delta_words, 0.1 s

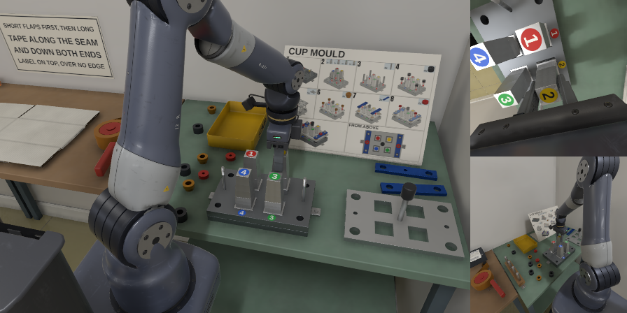R 80 560 711, 0 100 0, 26 0 96, 34. Base. Camera 681, -3 61 80, 100 5 0

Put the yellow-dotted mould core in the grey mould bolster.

R down 11 near 1 tipaway 0 close 34
